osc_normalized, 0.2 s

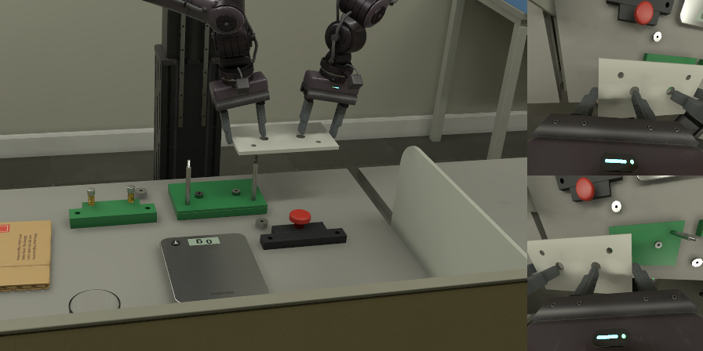R 366 29 160, 0 19 -98, 0 -98 -19, 61. L 365 187 160, 0 -19 -98, 1 -98 19, 61. Base. Camera 1964 -408 917, -85 26 -46, 26 96 7

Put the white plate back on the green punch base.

[0.013, -0.235, 0.000, 0.000, 0.000, 0.000, -0.08, 0.010, -0.235, 0.002, 0.000, 0.000, 0.000, -0.09, 0.000, 0.000, 0.000]
